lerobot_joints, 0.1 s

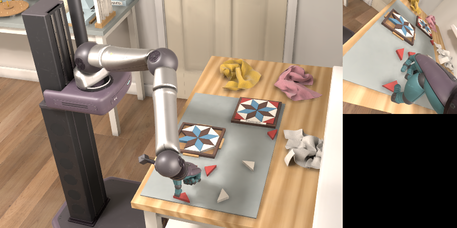R joints 18 78 -53 63 76 98 -155, 497 -284 34, -1 1 -100, 12 99 1, 22, tips 17 21 107, 17 72 108, 6 43 74, -10 40 66, -21 39 59. Torso joints 685. Base. Camera 891 -1338 1123, -30 76 -57, 94 32 -7
{"j1.pos": 17.8, "j2.pos": 78.0, "j3.pos": -52.6, "j4.pos": 62.8, "j5.pos": 75.8, "j6.pos": 98.2, "j7.pos": -155.0, "grip.pos": 23, "thumb_x.pos": 17.0, "thumb_y.pos": 20.9, "thumb_z.pos": 106.6, "index_x.pos": 16.7, "index_y.pos": 72.0, "index_z.pos": 107.6, "middle_x.pos": 6.3, "middle_y.pos": 43.1, "middle_z.pos": 74.3, "ring_x.pos": -9.8, "ring_y.pos": 40.5, "ring_z.pos": 66.1, "little_x.pos": -21.4, "little_y.pos": 38.7, "little_z.pos": 59.3, "t1.pos": 685.2, "forward.pos": 0.0, "left.pos": 0.0, "turn_left.pos": 0.0}

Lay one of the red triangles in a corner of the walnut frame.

{"j1.pos": 20.2, "j2.pos": 79.4, "j3.pos": -52.0, "j4.pos": 59.3, "j5.pos": 76.0, "j6.pos": 98.1, "j7.pos": -154.0, "grip.pos": 23, "thumb_x.pos": 17.0, "thumb_y.pos": 20.9, "thumb_z.pos": 106.6, "index_x.pos": 16.7, "index_y.pos": 72.0, "index_z.pos": 107.7, "middle_x.pos": 6.3, "middle_y.pos": 43.2, "middle_z.pos": 74.5, "ring_x.pos": -9.8, "ring_y.pos": 40.7, "ring_z.pos": 65.7, "little_x.pos": -21.1, "little_y.pos": 38.8, "little_z.pos": 58.8, "t1.pos": 685.3, "forward.pos": 0.0, "left.pos": 0.0, "turn_left.pos": 0.0}
